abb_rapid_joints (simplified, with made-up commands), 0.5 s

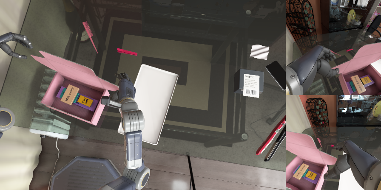R joints 43 43 -29 105 47 -89 39, 544 -217 1021, 17 60 -78, 97 -25 2, 96, tips 15 -12 123, 21 105 124, 4 106 125, -13 106 121, -28 101 104. L joints -1 71 41 49 14 -98 -17, 669 169 1024, -16 -65 -74, -97 26 -2, 35, tips 15 -22 124, 21 -72 126, 4 -72 125, -12 -73 122, -27 -75 109. Torso joints 543. Base. Camera 282 -375 1919, 26 3 -96, 10 -99 -1
T_ROB_R: MoveAbsJ [42.6,42.6,-28.8,105.4,46.9,-89.3,39.1], v10, fine, tool0;
T_ROB_R: g_MoveTo 96.0;
T_ROB_R: Set_thumb [14.9,-12.4,122.9];
T_ROB_R: Set_index [21.0,105.5,124.2];
T_ROB_R: Set_middle [3.9,106.1,125.4];
T_ROB_R: Set_ring [-12.6,106.5,121.5];
T_ROB_R: Set_little [-27.7,101.0,104.0];
T_ROB_L: MoveAbsJ [-1.2,71.3,41.1,49.2,14.0,-98.4,-16.8], v10, fine, tool0;
T_ROB_L: g_MoveTo 35.5;
T_ROB_L: Set_thumb [15.1,-21.6,124.5];
T_ROB_L: Set_index [20.9,-71.8,125.6];
T_ROB_L: Set_middle [4.2,-72.2,125.3];
T_ROB_L: Set_ring [-12.4,-73.1,121.7];
T_ROB_L: Set_little [-27.3,-75.3,109.2];
Set_torso [543.0];
Set_base [0.0,0.0,0.0];

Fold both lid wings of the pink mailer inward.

T_ROB_R: MoveAbsJ [42.2,44.1,-26.7,99.7,49.7,-86.4,36.7], v50, fine, tool0;
T_ROB_R: Set_thumb [15.0,-12.4,122.9];
T_ROB_R: Set_index [21.0,105.6,124.1];
T_ROB_R: Set_middle [4.0,106.0,125.3];
T_ROB_R: Set_little [-28.5,104.4,101.8];
T_ROB_L: MoveAbsJ [-1.2,71.4,41.1,49.2,14.0,-98.4,-16.8], v10, fine, tool0;
T_ROB_L: Set_thumb [15.2,-21.6,124.5];
T_ROB_L: Set_index [20.9,-72.0,125.7];
T_ROB_L: Set_middle [4.1,-72.2,125.4];
T_ROB_L: Set_ring [-12.5,-73.0,121.7];
T_ROB_L: Set_little [-27.2,-75.2,109.2];
Set_base [0.0,-0.1,0.0];
